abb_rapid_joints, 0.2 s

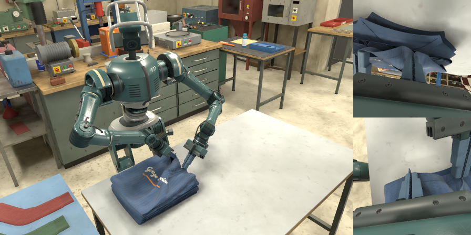R joints 77 37 -113 118 -114 31 -3, 329 3 882, 1 62 -79, 100 0 1, 3. L joints 44 34 -66 97 -98 54 136, 428 3 874, 0 -70 -72, 100 0 0, 3. Torso joints 452. Base. Camera 1274 -654 1724, -71 52 -48, 61 79 -4
T_ROB_R: MoveAbsJ [76.9,37.2,-112.7,118.4,-114.1,31.0,-2.7], vmax, fine, tool0;
T_ROB_R: g_MoveTo 2.8;
T_ROB_L: MoveAbsJ [44.1,33.6,-66.2,96.6,-97.9,54.3,135.6], vmax, fine, tool0;
T_ROB_L: g_MoveTo 2.5;
Set_torso [451.5];
Set_base [0.0,0.0,0.0];

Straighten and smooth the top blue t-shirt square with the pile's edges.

T_ROB_R: MoveAbsJ [76.9,37.2,-112.8,118.4,-114.0,30.9,-2.8], vmax, fine, tool0;
T_ROB_R: g_MoveTo 0.5;
T_ROB_L: MoveAbsJ [45.0,33.5,-66.0,95.8,-97.5,55.2,135.3], vmax, fine, tool0;
T_ROB_L: g_MoveTo 0.0;
